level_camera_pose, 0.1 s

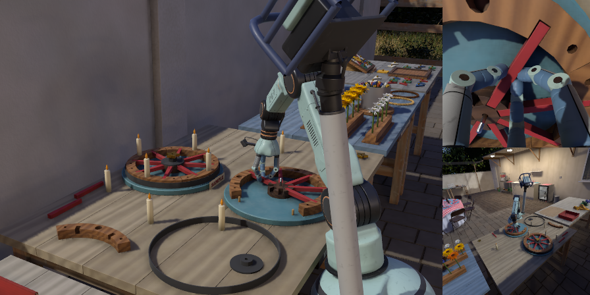R 163 703 1626, -7 100 -6, 78 10 62, 10, tips 0 -20 147, 9 5 144, -6 5 145. Base. Camera 753, 0 34 94, 100 -1 0
R541676656493600494578510562010t500500500i500500500m500500500 B500500500

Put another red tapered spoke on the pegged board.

R541676656492600494578510562000t500509496i500496499m501494498
